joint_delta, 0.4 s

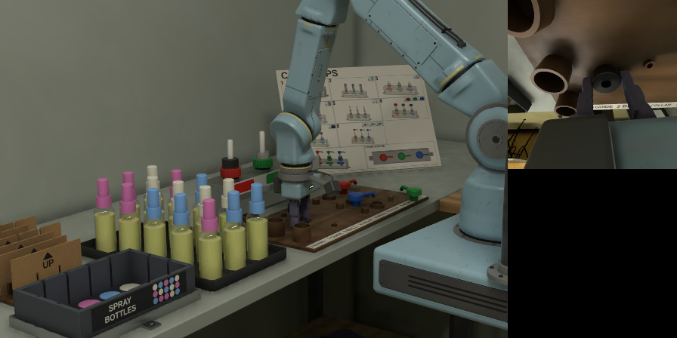R joints -10 42 -2 122 1 17 -16, 480 59 808, 0 0 -100, 26 -97 0, 36. Torso joints 518. Base. Camera -595 1309 1298, 67 -71 -22, -73 -69 -2

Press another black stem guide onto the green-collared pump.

R534456492413444652439490 B500500500
